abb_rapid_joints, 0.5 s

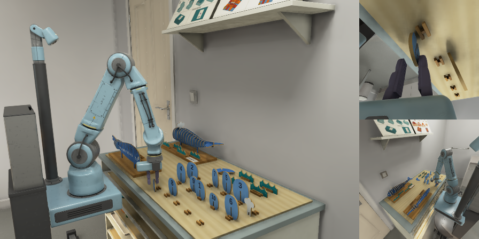R joints 29 22 -2 144 -10 17 77, 318 -163 863, -1 -4 -100, 96 -30 0, 23. Torso joints 483. Base. Camera -175 -1259 1362, 48 85 -19, 87 -50 -2
MoveAbsJ [29.1,21.5,-2.1,143.7,-9.8,16.8,77.2], vmax, fine, tool0;
g_MoveTo 22.7;
Set_torso [483.2];
Set_base [0.0,0.0,0.0];

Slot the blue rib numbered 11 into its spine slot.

MoveAbsJ [29.0,22.7,-2.4,144.2,-9.4,14.8,77.8], vmax, fine, tool0;
g_MoveTo 0.0;
